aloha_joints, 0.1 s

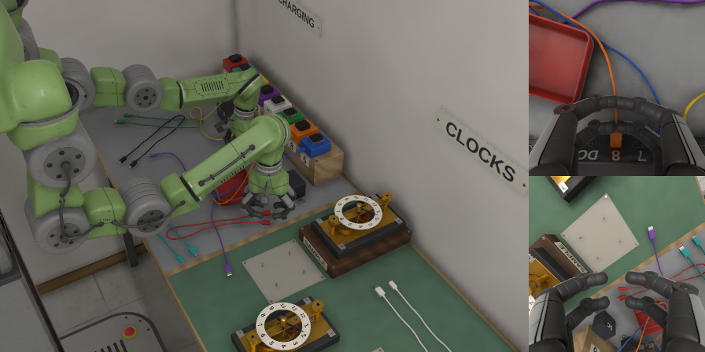R joints 0 -14 74 51 123 145 -23, 501 -198 946, 0 1 -100, -82 57 1, 21, tips 18 -18 131, 18 18 131, -18 18 130, -18 -18 130. L joints -4 38 21 24 143 113 57, 597 159 822, -18 0 -98, 0 100 0, 0, tips 18 4 131, 18 -4 131, -18 -7 129, -18 7 129. Torso joints 749. Base. Camera 16 -1043 1966, 36 64 -68, 87 -49 -1
[-0.070, 0.656, 0.366, 0.421, 2.499, 1.981, 0.992, 0.00, 0.018, 0.004, 0.131, 0.018, -0.004, 0.131, -0.018, -0.007, 0.129, -0.018, 0.007, 0.129, 0.006, -0.240, 1.298, 0.884, 2.143, 2.530, -0.403, 0.16, 0.018, -0.018, 0.131, 0.018, 0.018, 0.131, -0.018, 0.018, 0.130, -0.018, -0.018, 0.130, 0.749, 0.000, 0.000, 0.000]

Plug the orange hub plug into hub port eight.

[-0.069, 0.624, 0.400, 0.434, 2.490, 2.005, 0.977, 0.00, 0.018, 0.013, 0.130, 0.018, -0.012, 0.129, -0.018, -0.012, 0.129, -0.018, 0.012, 0.129, 0.006, -0.245, 1.302, 0.887, 2.142, 2.532, -0.404, 0.16, 0.018, -0.018, 0.131, 0.018, 0.018, 0.131, -0.018, 0.018, 0.131, -0.018, -0.018, 0.130, 0.749, 0.001, 0.000, 0.000]
